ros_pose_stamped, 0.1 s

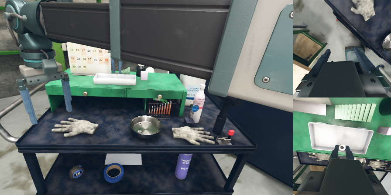R 898 -124 1096, 0 0 -100, -68 -73 0, 23. L 693 270 1096, 0 0 -100, 0 -100 0, 80. Camera 263 386 1346, 57 -70 -44, -75 -66 7
right_pose: {position: {x: 0.8985, y: -0.1238, z: 1.0961}, orientation: {x: 0.930, y: -0.367, z: -0.001, w: 0.002}}
right_gripper: {position: 0.0225}
left_pose: {position: {x: 0.6928, y: 0.2699, z: 1.0965}, orientation: {x: -1.000, y: 0.000, z: 0.001, w: 0.000}}
left_gripper: {position: 0.0800}

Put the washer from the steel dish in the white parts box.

right_pose: {position: {x: 0.9156, y: -0.1268, z: 1.0967}, orientation: {x: 0.926, y: -0.379, z: -0.002, w: 0.002}}
right_gripper: {position: 0.0167}
left_pose: {position: {x: 0.6927, y: 0.2700, z: 1.0965}, orientation: {x: -1.000, y: 0.000, z: 0.001, w: 0.000}}
